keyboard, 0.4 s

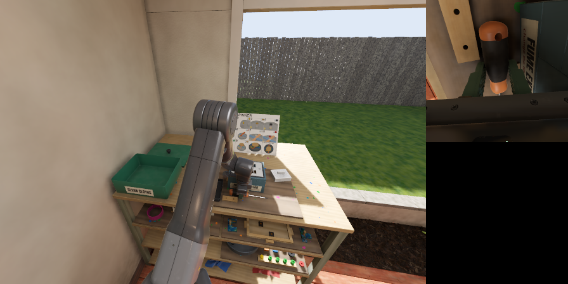R 150 695 615, 4 98 21, 18 -21 96, 32. Camera 1577, 0 52 86, 100 0 0

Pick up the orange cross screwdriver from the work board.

> d26 r1 s6 x10
